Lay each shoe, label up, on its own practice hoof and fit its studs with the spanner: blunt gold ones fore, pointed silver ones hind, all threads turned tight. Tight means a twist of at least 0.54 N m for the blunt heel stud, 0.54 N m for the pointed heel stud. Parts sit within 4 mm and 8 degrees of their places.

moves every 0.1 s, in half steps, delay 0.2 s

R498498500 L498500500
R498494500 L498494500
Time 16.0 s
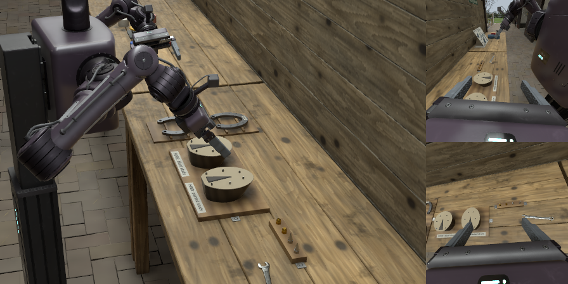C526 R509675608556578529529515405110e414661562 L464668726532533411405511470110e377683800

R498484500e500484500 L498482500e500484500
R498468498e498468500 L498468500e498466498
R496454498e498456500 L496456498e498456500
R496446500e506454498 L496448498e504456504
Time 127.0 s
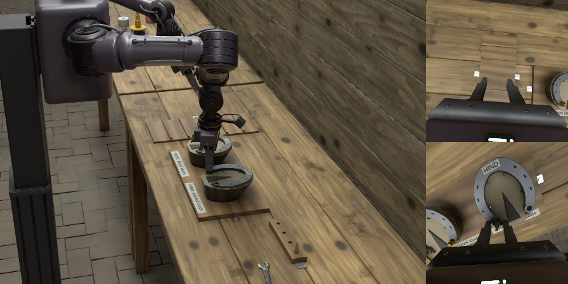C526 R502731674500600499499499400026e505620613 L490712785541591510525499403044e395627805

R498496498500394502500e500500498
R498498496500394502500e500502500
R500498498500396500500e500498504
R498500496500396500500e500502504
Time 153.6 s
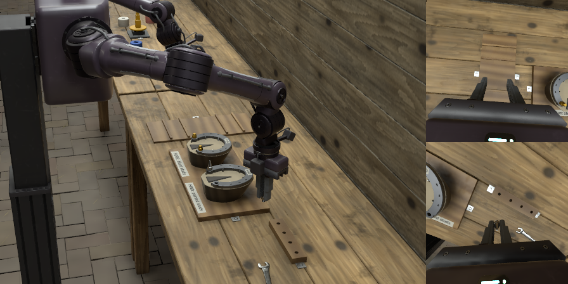C526 R536723621500600499577500436012e489618575 L490713784541591510525499403044e395627805

R443498564500464500500
R443496566500464500500
R441496567500466502500
R441500565502466502500
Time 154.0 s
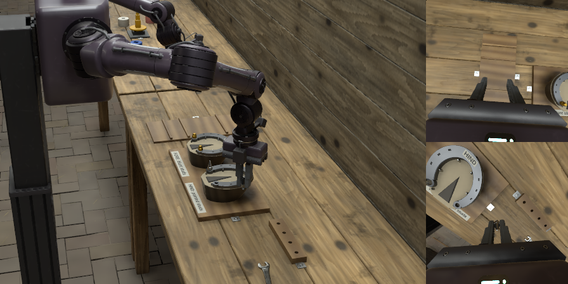C526 R524722636500600499591499459012e492617578 L490712784541591510525499403044e395628805

R446506560502464500500
R452514552500466500500
R463522539500474500500
R476524524502480500500e514506531
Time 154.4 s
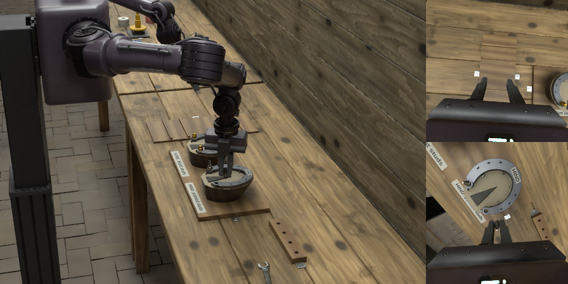C526 R512723650500600499599500485012e496617586 L490712785541591510525499403044e395628805

R487520511
R494512502500496500500
hold
R498500498
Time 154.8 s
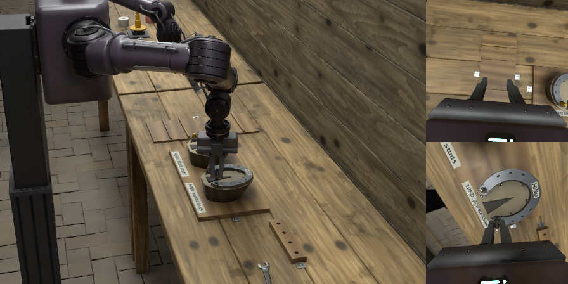C526 R507728655500600500600500497012e500618592 L490712785541591510525499403044e395627805

hold
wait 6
R500500496
hold
hold
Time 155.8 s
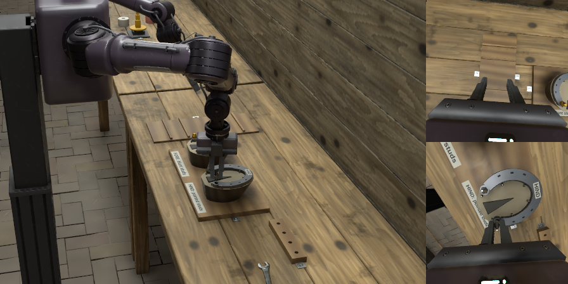C526 R507728655500600499600500498012e500619593 L490712785541591510525499403044e395627805

hold
R498504496
R500510494
R500514494502500500500
R498512496
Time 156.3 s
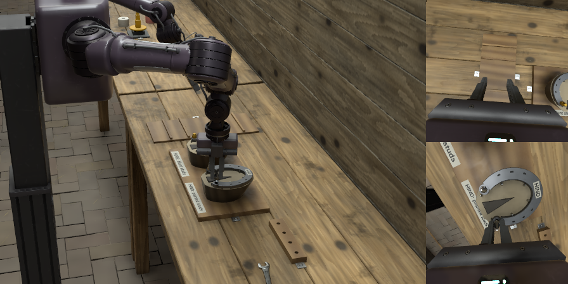C526 R507729655500600499600500498012e500619593 L490712785541591510525499403044e395627805

R498512496
R498510498
R498512498
hold
